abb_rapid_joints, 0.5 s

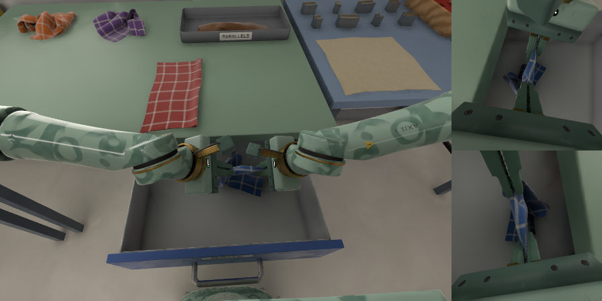R joints 100 42 -120 128 -155 60 -5, 430 -106 792, 34 31 -89, 93 2 36, 4. L joints 89 31 -106 125 -156 58 0, 417 -20 827, 29 -55 -78, -94 -1 -34, 3. Torso joints 248. Base. Head -3 56. Camera 176 -4 1270, 56 -3 -83, -5 -100 0
T_ROB_R: MoveAbsJ [99.5,41.7,-120.4,128.5,-154.9,60.2,-4.8], vmax, fine, tool0;
T_ROB_R: g_MoveTo 4.4;
T_ROB_L: MoveAbsJ [89.2,30.6,-105.6,124.8,-156.1,57.9,0.3], vmax, fine, tool0;
T_ROB_L: g_MoveTo 2.7;
Set_torso [248.5];
Set_base [0.0,0.0,0.0];
Set_head [-3.1,56.1];

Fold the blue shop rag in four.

T_ROB_R: MoveAbsJ [98.6,43.4,-121.7,130.8,-153.1,59.7,-5.4], vmax, fine, tool0;
T_ROB_R: g_MoveTo 0.0;
T_ROB_L: MoveAbsJ [87.0,28.9,-105.7,126.1,-156.6,60.1,2.1], vmax, fine, tool0;
T_ROB_L: g_MoveTo 0.0;
Set_base [0.3,0.0,0.0];
